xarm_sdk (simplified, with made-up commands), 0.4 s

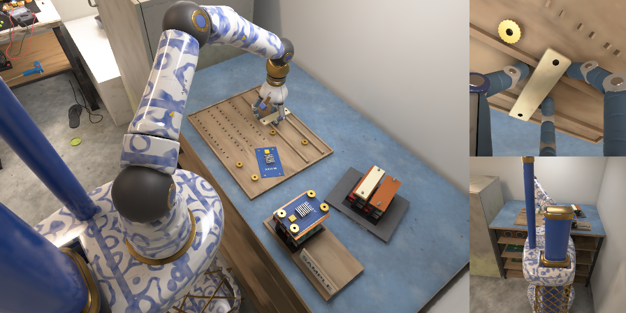R 571 186 879, -1 0 -100, 7 100 0, 51, tips 0 -33 147, 29 17 147, -29 17 147. Base. Camera 16 -317 1597, 38 48 -79, 79 -61 2
arm.set_servo_cartesian([571.3, 185.8, 878.5, 179.8, -0.8, 176.1])
arm.set_gripper_position(303)
arm.move_thumb(0.0, -33.4, 146.8)
arm.move_index(29.0, 16.6, 146.6)
arm.move_middle(-28.7, 16.8, 146.9)
base.move(0.0, 0.0, 0.0)

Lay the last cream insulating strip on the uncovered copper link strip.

arm.set_servo_cartesian([571.5, 185.6, 879.1, 179.8, -0.7, 176.0])
arm.set_gripper_position(234)
arm.move_thumb(0.0, -27.2, 146.8)
arm.move_index(25.0, 14.6, 146.6)
arm.move_middle(-22.8, 13.2, 147.0)
base.move(0.0, -0.2, 0.0)
